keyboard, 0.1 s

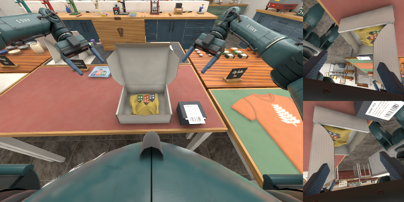R 192 235 431, -59 71 -37, 55 3 -83, 104. L -272 238 421, 61 71 -35, 53 -3 85, 104. Base. Head 0 49. Camera 502, 0 75 66, 100 0 0

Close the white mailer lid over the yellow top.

B 18 1 0.0
